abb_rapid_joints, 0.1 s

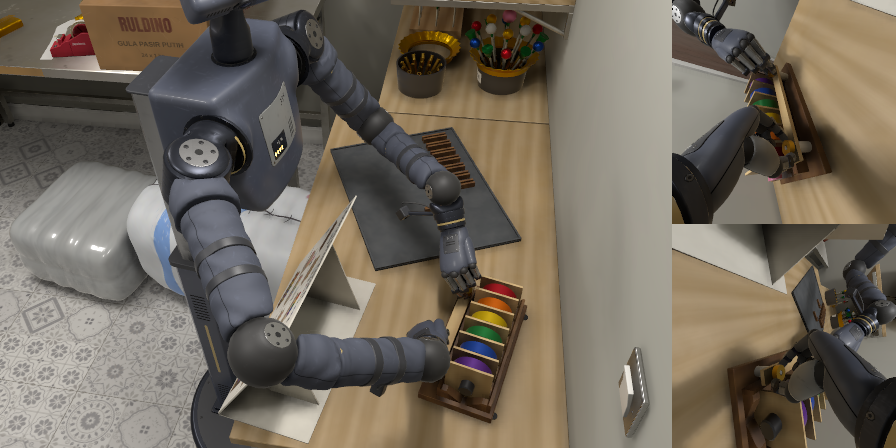R joints 73 51 -109 90 133 -42 -129, 479 -178 75, 36 26 -90, -59 81 0, 11, tips 16 27 124, 16 63 125, 6 44 73, -10 41 65, -21 39 59. L joints 25 24 -48 101 40 -56 -46, 501 20 75, 43 3 -90, -8 100 0, 10, tips 15 -30 124, 15 -66 125, 6 -43 73, -10 -41 65, -21 -39 58. Torso joints 844. Base. Camera 569 -931 1170, -25 67 -69, 95 31 -4
T_ROB_R: MoveAbsJ [73.3,51.4,-109.4,89.8,133.2,-41.6,-128.7], vmax, fine, tool0;
T_ROB_R: g_MoveTo 11.1;
T_ROB_R: Set_thumb [15.6,27.0,124.3];
T_ROB_R: Set_index [15.8,62.6,125.2];
T_ROB_R: Set_middle [6.4,43.6,73.1];
T_ROB_R: Set_ring [-9.7,40.6,64.7];
T_ROB_R: Set_little [-21.2,39.3,58.6];
T_ROB_L: MoveAbsJ [24.7,23.9,-47.9,101.3,39.8,-55.8,-46.2], vmax, fine, tool0;
T_ROB_L: g_MoveTo 9.8;
T_ROB_L: Set_thumb [15.4,-29.9,123.9];
T_ROB_L: Set_index [15.3,-65.8,125.1];
T_ROB_L: Set_middle [6.4,-43.4,72.8];
T_ROB_L: Set_ring [-9.8,-40.5,65.0];
T_ROB_L: Set_little [-21.3,-39.3,58.4];
Set_torso [844.4];
Set_base [0.0,0.0,0.0];

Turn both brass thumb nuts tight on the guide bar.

T_ROB_R: MoveAbsJ [74.2,53.8,-111.9,95.3,130.0,-30.7,-117.9], vmax, fine, tool0;
T_ROB_R: g_MoveTo 0.0;
T_ROB_R: Set_thumb [17.7,50.5,116.5];
T_ROB_R: Set_index [19.5,41.0,116.8];
T_ROB_R: Set_middle [6.3,43.6,70.1];
T_ROB_R: Set_ring [-9.7,40.6,61.7];
T_ROB_R: Set_little [-20.1,38.7,56.2];
T_ROB_L: MoveAbsJ [29.9,26.7,-51.2,97.0,56.4,-54.7,-63.1], vmax, fine, tool0;
T_ROB_L: g_MoveTo 0.0;
T_ROB_L: Set_thumb [16.2,-45.7,119.3];
T_ROB_L: Set_index [17.0,-50.7,120.4];
T_ROB_L: Set_middle [6.4,-43.4,69.8];
T_ROB_L: Set_ring [-9.8,-40.5,62.6];
T_ROB_L: Set_little [-20.3,-39.3,55.4];
